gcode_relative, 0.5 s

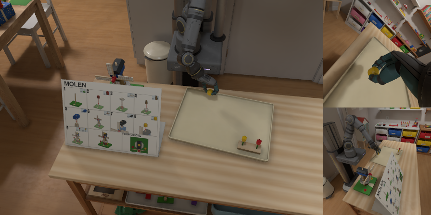R 383 143 72, -4 9 -100, 27 96 7, 19, tips 13 23 104, 20 54 106, 5 54 105. Base. Camera 1363 127 1055, -65 -15 -75, -17 98 -5

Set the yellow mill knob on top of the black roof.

G91 G1 X47.7 Y-84.0 Z64.2 A4.3 B1.6 C3.2 S3.7
